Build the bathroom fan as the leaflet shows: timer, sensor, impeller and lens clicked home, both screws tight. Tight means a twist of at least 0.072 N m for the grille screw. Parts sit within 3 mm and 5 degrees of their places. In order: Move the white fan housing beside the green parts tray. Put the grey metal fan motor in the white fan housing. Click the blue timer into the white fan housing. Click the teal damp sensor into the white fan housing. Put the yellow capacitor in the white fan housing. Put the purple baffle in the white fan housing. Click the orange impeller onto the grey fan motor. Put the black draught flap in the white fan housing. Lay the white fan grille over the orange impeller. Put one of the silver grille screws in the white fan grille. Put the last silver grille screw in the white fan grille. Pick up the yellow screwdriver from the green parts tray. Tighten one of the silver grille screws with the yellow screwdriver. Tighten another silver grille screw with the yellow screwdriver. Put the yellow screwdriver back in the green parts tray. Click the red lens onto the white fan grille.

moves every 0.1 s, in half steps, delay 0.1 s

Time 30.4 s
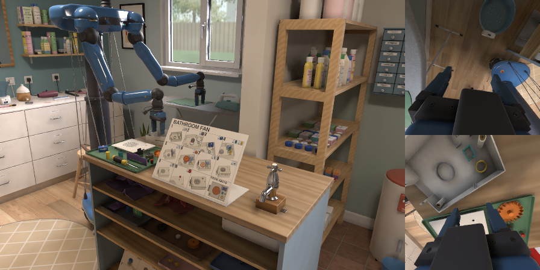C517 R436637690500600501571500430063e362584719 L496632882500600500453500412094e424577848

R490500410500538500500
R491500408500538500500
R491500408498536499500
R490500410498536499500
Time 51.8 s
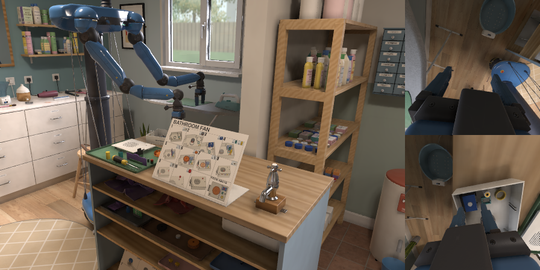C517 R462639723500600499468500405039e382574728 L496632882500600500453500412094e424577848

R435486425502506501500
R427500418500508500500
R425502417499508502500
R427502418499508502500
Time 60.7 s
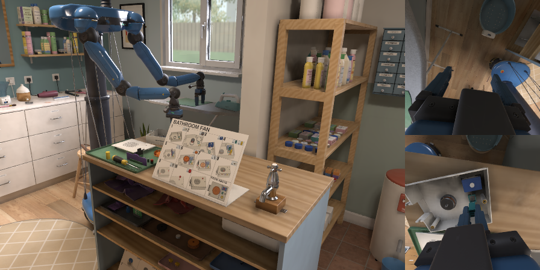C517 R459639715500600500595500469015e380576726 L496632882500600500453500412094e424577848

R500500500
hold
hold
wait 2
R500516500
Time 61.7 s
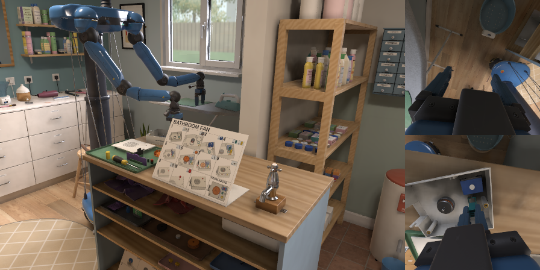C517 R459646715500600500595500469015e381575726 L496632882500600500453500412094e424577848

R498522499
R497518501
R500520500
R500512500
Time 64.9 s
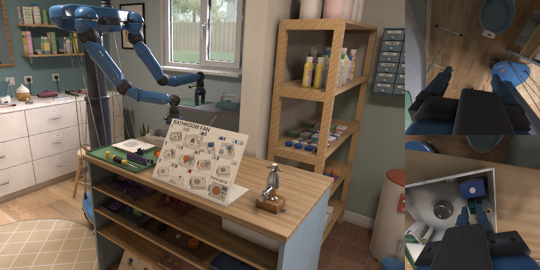C517 R459646715500600500595500468022e380575725 L496632882500600500453500412094e424577848

R467432470500506500516
R444458450500512500500
R426488432501516503500
R418500425501516503500
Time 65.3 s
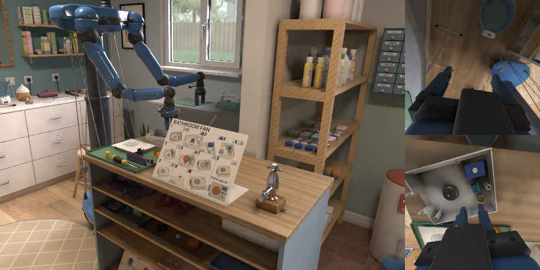C517 R448637705500600500592500461038e370581723 L496632882500600500453500412094e424577848

R419502423500516500500
R419502423500516500500
R418502425499516502500
R418502425499516502500
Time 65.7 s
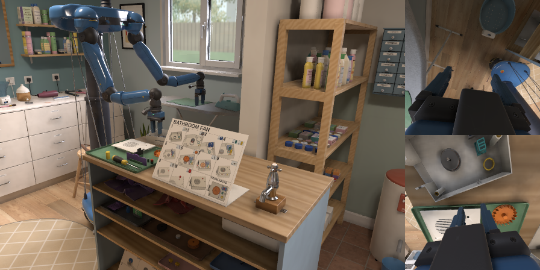C517 R430637688501600501587500450038e357586720 L496632882500600500453500412094e424577848

R418502425499516502500
R418500425499516502500
R420500425497516501500
R420502424498516499500
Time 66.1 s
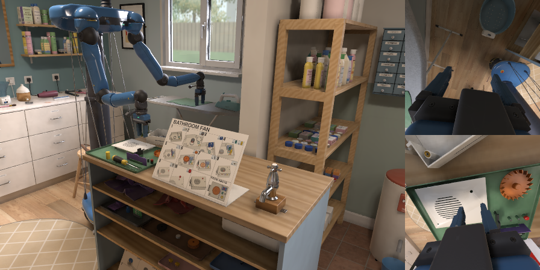C517 R412637672500600500580500440038e348588719 L496632882500600500453500412094e424577848

R419502423500516500500
R420500424499516502500
R420500425499516502500
R420500425499516502500
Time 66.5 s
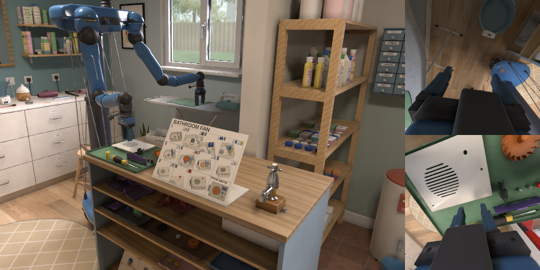C517 R394637655501600501572500430038e343588716 L496632882500600500453500412094e424577848

R422500426499516502500
R430500432499514502500
R441502442499512502500
R463512464
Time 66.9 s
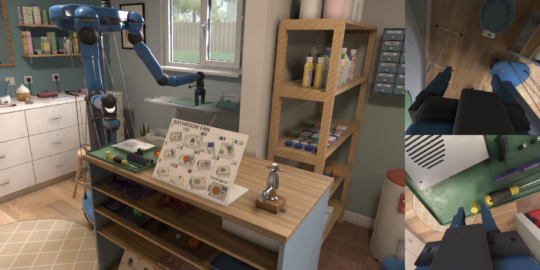C517 R378638641500600501564501423038e341588710 L496632882500600500453500412094e424577848

R483520483498502499500
R493516495498502499500
R497508501
hold
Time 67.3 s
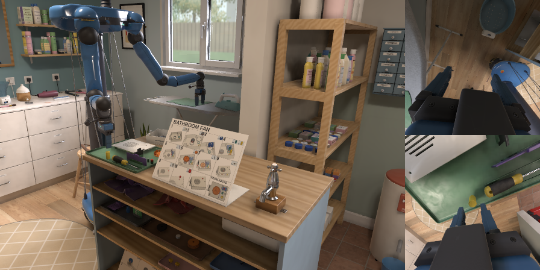C517 R376641638501600500563500422038e340587710 L496632882500600500453500412094e424577848

R502502501
hold
hold
hold
R500514500
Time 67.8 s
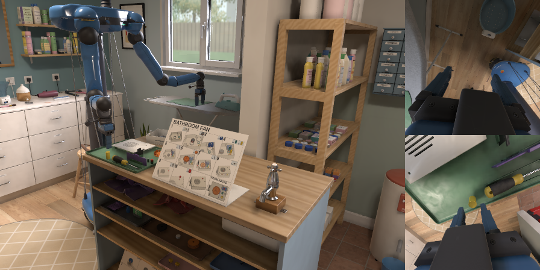C517 R376641638500600500563500422038e340588710 L496632882500600500453500412094e424577848

R500528500
R500534500
R500532500
R500528500
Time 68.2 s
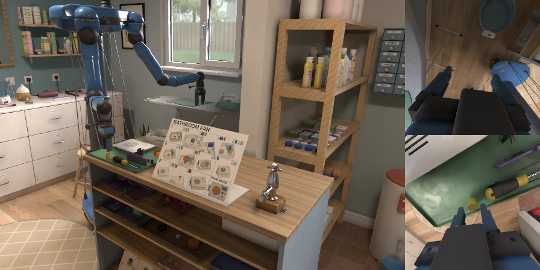C517 R376647638500600500563500422038e340588710 L496632882500600500453500412094e424577848

R500522500
R500512500
hold
hold
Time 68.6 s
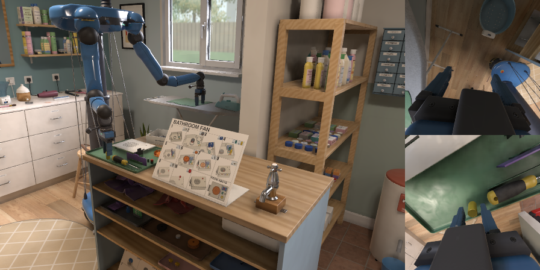C517 R376651638500600500563500422038e341587710 L496632882500600500453500412094e424577848

R499498502499500502462
hold
R500500500500500500500
hold
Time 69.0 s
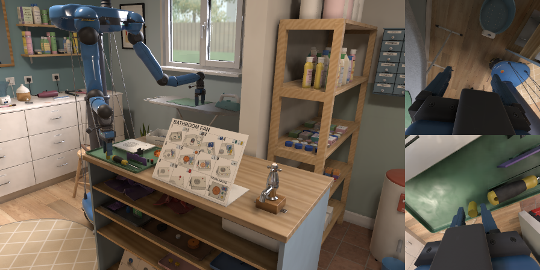C517 R376651639500600500563500422037e341588710 L496632882500600500453500412094e424577848

hold
hold
hold
hold
R500476500
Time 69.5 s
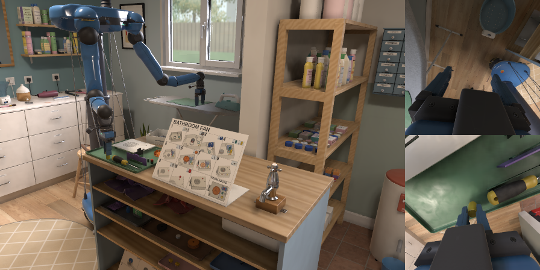C517 R376651638500600500563500422020e341587710 L496632882500600500453500412094e424577848

R502452501
R510432508
R521422519500502500500
R545446539500504500500
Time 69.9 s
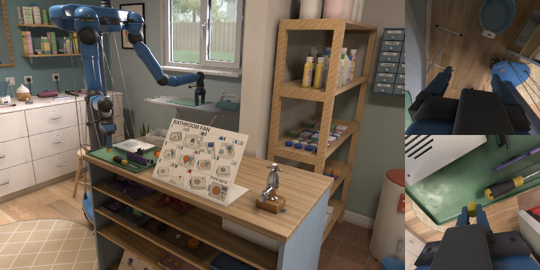C517 R378637640500600499562499422020e341588711 L496632882500600500453500412094e424577848

R570480558502504501500
R581498566502506501500
R583500567501506498500
R581500566501506498500
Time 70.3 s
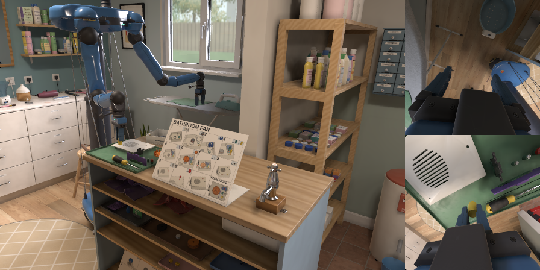C517 R395635654500600499559500419020e344588714 L496632882500600500453500412094e424577848

R580500566503506499500
R579500567503506499500
R581500566500506500500
R581500566500506500500
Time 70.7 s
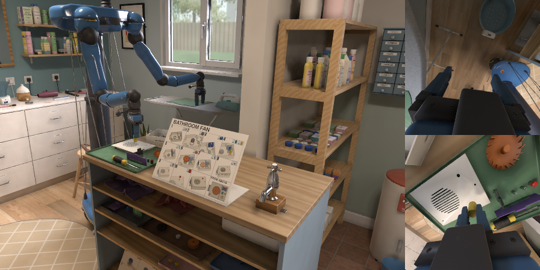C517 R413635668499600500555500417020e350587716 L496632882500600500453500412094e424577848

R581500566501506498500
R581500566501506498500
R580500566501506498500
R580498566501506498500
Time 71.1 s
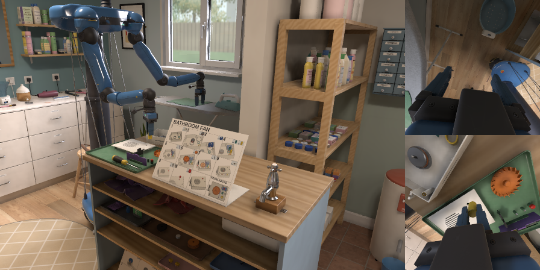C517 R431635683500600500551500414020e360585718 L496632882500600500453500412094e424577848

R581498566501506498500
R580498566500506500500
R578498563500506500500
R571498556501506498500
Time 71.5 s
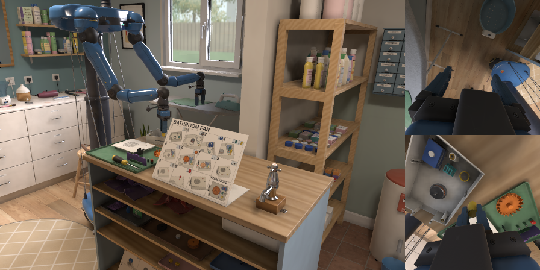C517 R449635697499600499547500412020e372579720 L496632882500600500453500412094e424577848

R557500546501504498500
R535508531
R518514515
R505512504
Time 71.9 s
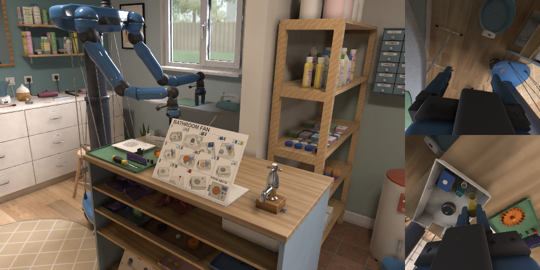C517 R458637705500600500545500411020e380575721 L496632882500600500453500412094e424577848

R500506500
R498504499
hold
hold
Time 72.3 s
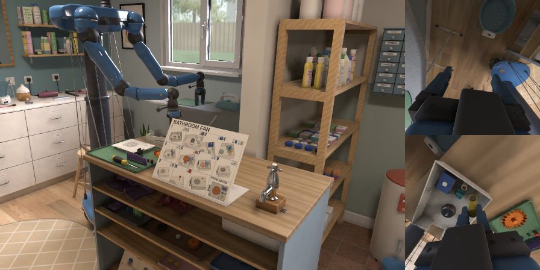C517 R458638705500600500545500411020e380575721 L496632882500600500453500412094e424577848

hold
R501508498
R501516496
R501526498
R500532500
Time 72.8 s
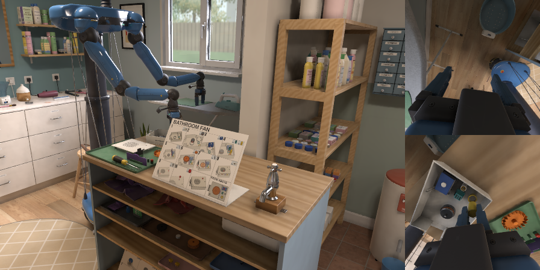C517 R458640704500600500545500411020e380575721 L496632882500600500453500412094e424577848

R498534499
R500530500
R500524500
R500518500
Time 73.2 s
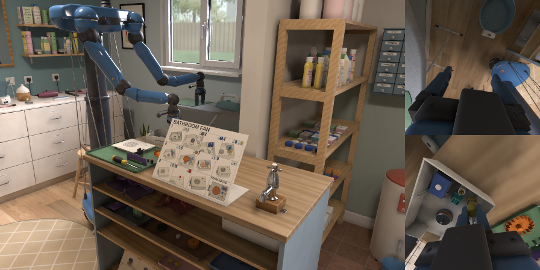C517 R458648704500600500545500411020e382574721 L496632882500600500453500412094e424577848

R498518499
R498518499
R498512499500502500500
hold
